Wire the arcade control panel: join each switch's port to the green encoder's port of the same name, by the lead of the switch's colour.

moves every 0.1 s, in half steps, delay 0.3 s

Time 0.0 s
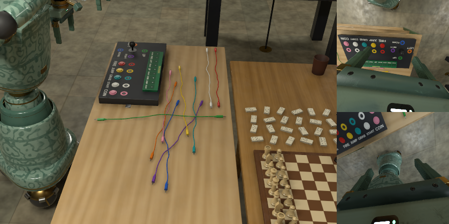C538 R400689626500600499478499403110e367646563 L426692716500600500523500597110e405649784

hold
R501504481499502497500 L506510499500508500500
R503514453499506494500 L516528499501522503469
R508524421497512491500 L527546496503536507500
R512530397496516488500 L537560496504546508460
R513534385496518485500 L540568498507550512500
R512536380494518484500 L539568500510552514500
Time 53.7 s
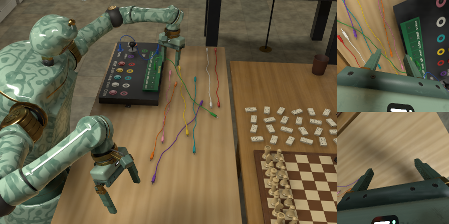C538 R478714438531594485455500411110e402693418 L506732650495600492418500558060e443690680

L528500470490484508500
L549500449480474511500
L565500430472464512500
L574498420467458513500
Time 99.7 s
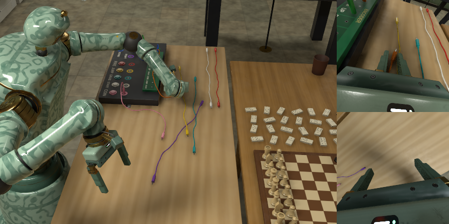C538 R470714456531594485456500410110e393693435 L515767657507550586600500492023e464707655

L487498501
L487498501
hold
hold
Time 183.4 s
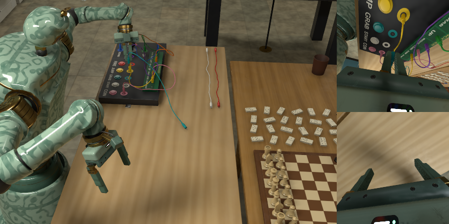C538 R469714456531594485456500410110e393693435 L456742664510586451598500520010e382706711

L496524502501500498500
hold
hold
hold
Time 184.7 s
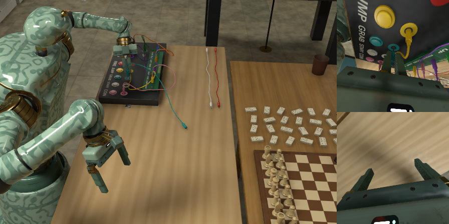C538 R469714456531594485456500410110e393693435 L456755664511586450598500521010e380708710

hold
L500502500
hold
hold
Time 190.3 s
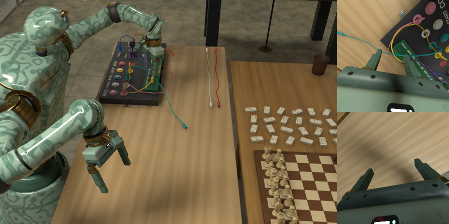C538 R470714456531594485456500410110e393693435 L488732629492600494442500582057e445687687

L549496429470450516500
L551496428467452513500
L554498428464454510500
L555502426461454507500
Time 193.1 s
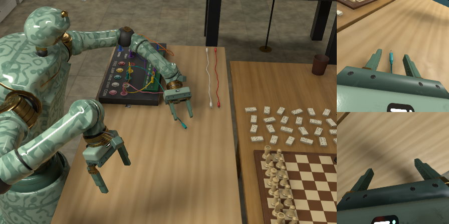C538 R470714456531594485456500410110e393693435 L521760585525549417404500471057e454712676

L498502499
L499506497
L499510497
L501510498502500501500
L501508498
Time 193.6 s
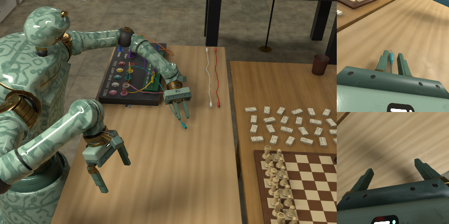C538 R470714456531594485456500410110e393693435 L521761585525549417404500471023e454712676

L502508497
L501510496
L499510494e498516496
L499508494
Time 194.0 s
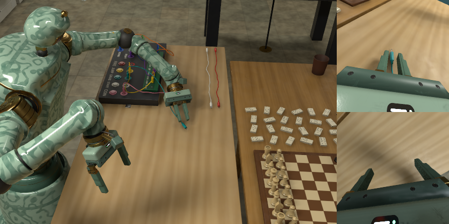C538 R470714456531594485456500410110e393693435 L521763584525550417404500471023e455714675

L499508494
L499508494
L501506496
L501506496e499516497
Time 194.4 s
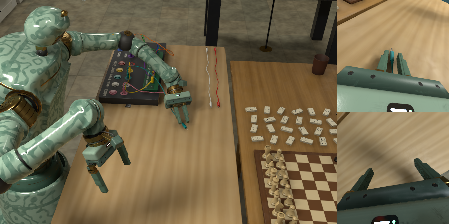C538 R470714456531594485456500410110e393693435 L522765583525550417404500471023e455716673

L499506497e497518498
L499508497e498514496
L501506496e499512494
L499508494e499512494
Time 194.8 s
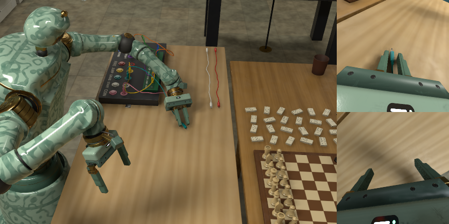C538 R469714456531594485456500410110e393693435 L522768582525550417404500471023e455719672

L497498501e502496501
hold
hold
hold
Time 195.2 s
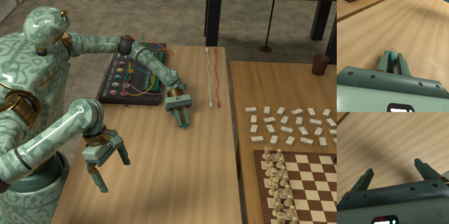C538 R469714456531594485456500410110e393693435 L522768582525550417404500471023e455721672

L500500500
hold
L499500502500500500476
hold
hold
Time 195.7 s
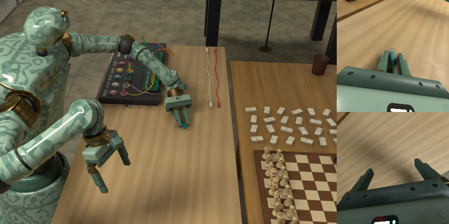C538 R469714456531594485456500410110e393693435 L522768581525550417404500471023e455720672

hold
hold
hold
hold
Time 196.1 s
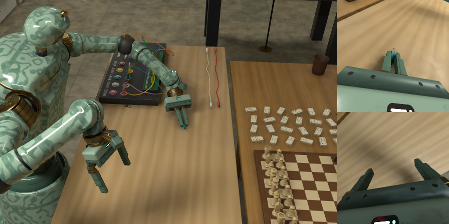C538 R469714456531594485456500410110e393693435 L522768582525550417404500471010e455720672

L498472499
L497440501504504501500
L493412507515518503500
L487400513525534505500
L483396518533542505500
L481396524537544503500
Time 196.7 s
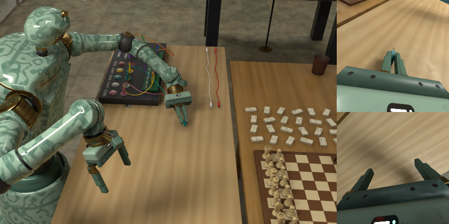C538 R470714456531594485456500410110e393693435 L522762582524551418404500472010e455716673

L476402542539546500500e514428461
L469416563541548497500e508446471
L463442586539548493500
L461470604537546492500
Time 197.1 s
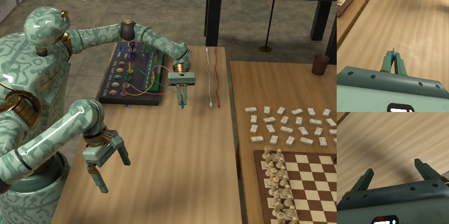C538 R470714456531594485456500410110e393693435 L518737587497572431400500504010e460695666

L458488614537546489500
L459498617537548484500
L460502618535548480500
L462502617532546478500
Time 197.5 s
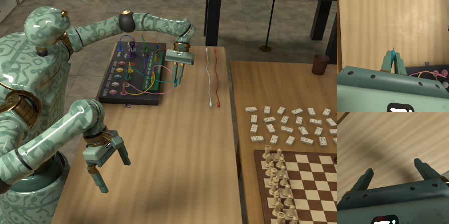C538 R470714456531594485456500410110e393693435 L512727604484587454406501534010e459688667

L464502616530546477500
L465500614529546476500
L467500613526546472500
L468500611523548470500
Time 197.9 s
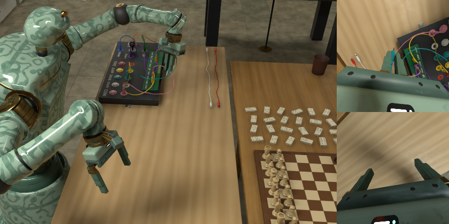C538 R470714456531594485456500410110e393693435 L502727632489598486426501568010e448685682

L468498611520548467500
L469498609516546465500
L470502608512544465500
L472508602509544465500
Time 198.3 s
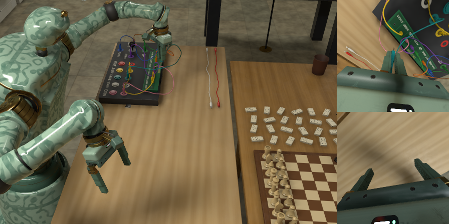C538 R470714456531594485456500410110e393693435 L496727654507600503451500587010e436689694

L476532588506544466500
L480554571505540467500
L488562545503528475500
L493562522502514487500
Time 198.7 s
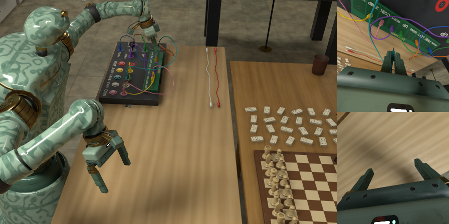C538 R470714456531594485456500410110e393693435 L490728677535594505483501599010e410698708

L497558508501506496500
L498546503
L499524502
hold
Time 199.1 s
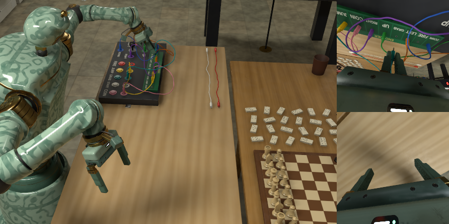C538 R469714456531594485456500410110e393693435 L487741688551586498505499600010e390701711

L498500499
hold
hold
L500508500
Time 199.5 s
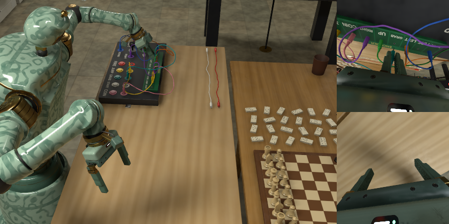C538 R470714456531594485456500410110e393693435 L487747688552586498506500600010e389701711

L502518501
L502518501
L500512500
L498510499
L497510501
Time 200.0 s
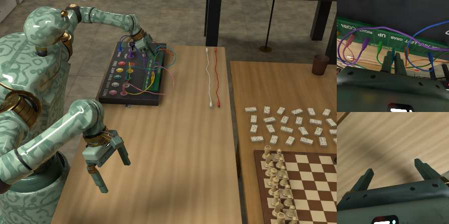C538 R470714456531594485456500410110e393693435 L487750689551586497505500600010e390701711

L497508501
L497508501
hold
hold
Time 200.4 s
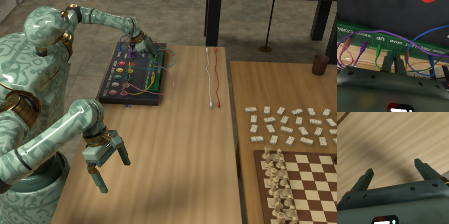C538 R469714456531594485456500410110e393693435 L487752688552585497505500600010e389701711

L500514500
L497522501
L497524501
L497530501
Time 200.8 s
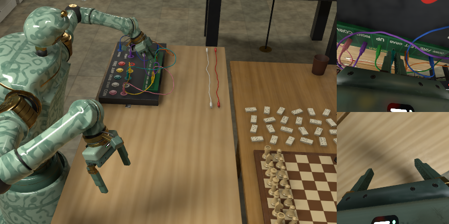C538 R469714456531594485456500410110e393693435 L487753688552585498505500600010e389701711

L497530501
hold
hold
L497510501
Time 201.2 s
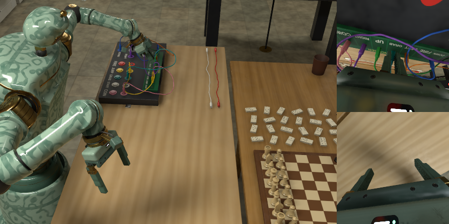C538 R469714456531594485456500410110e393693435 L487755688554584498505499600010e389701711

L497498501
L498496499
hold
hold
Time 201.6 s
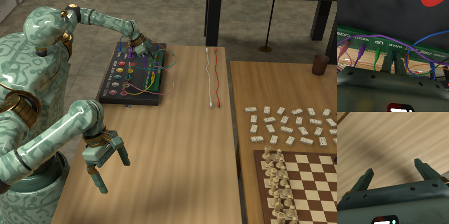C538 R469715456531594485456500410110e393693435 L487755689553585498505500600010e389701711

hold
L497496501500500500510
hold
hold
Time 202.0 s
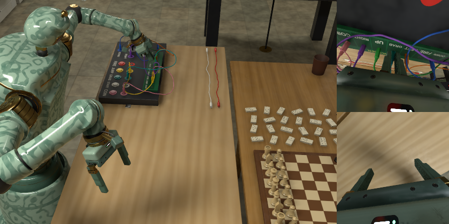C538 R470714456531594485456500410110e393693435 L487755689552586498505500600010e390701711

hold
L498498499
L488482499
L479464503499502502500e477506501
L476452500500508507500
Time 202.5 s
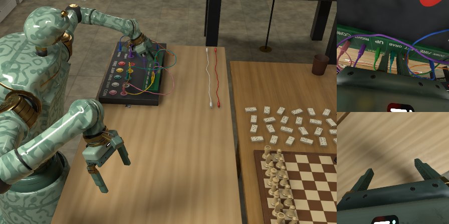C538 R470714456531594485456500410110e393693435 L487754688552586498505500600020e389701711

L479446498501514516537
L487442498504522529500
L495438497506532538500
L512446493508536537500
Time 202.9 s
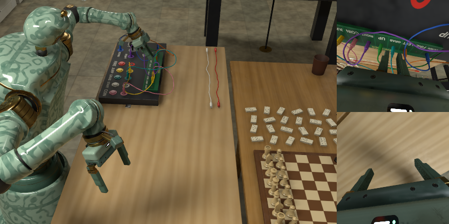C538 R469714456531594485456500410110e393693435 L482745689546588495511500599020e387701711

L526460491511532534500
L528478490510524528500
L523492494508518520500
L514498497
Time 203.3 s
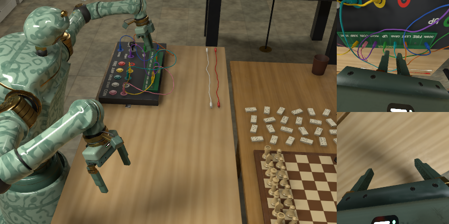C538 R469714456531594485456500410110e393693435 L483734688523597492532500595025e400700710

L504500498503502502500
hold
L500500500500500500500
hold
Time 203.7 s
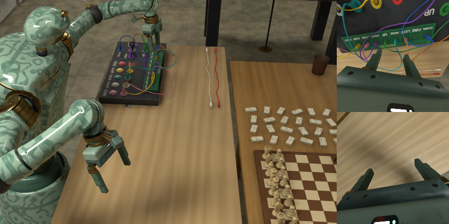C538 R470714456531594485456500410110e393693435 L488732687510599495542500591057e415698707

hold
hold
B499503499
B498509497
B498515494
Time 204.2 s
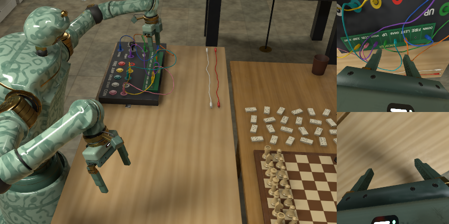C538 R470714456531594485456500410110e393693435 L488733687510599495542500591057e415698707

L498500503 B497521491
B495527489
B494533486
B494538484
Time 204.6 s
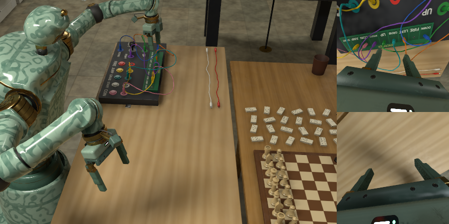C538 R467714460531594485455500411110e390693441 L489733690510599495543500590057e417698712

B493542483
B493547482
B492551480
B492553478
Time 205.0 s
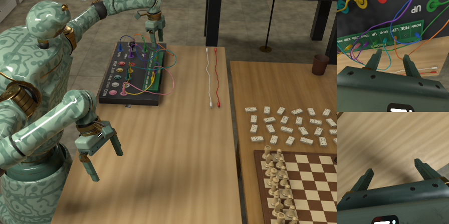C538 R462714468530594483452500412110e384693451 L491732698510599495547500588057e420698721

B491555477
B491557477
B491558476
B491559476
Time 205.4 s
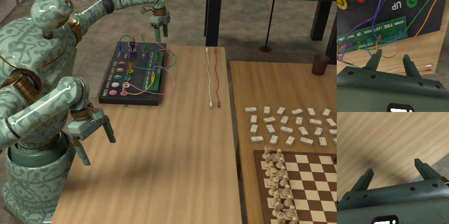C538 R452714486529594481446500416110e372693477 L498733713509599494553500585057e429698744

B491559476
B491557477
B491555478
B491553478
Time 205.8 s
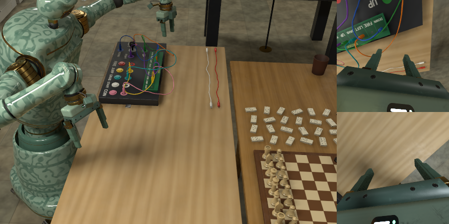C538 R444714503528594480440500420110e365693496 L505733726509599494558500581057e437698759

B492551479
B493547481
B493543483
B493538485
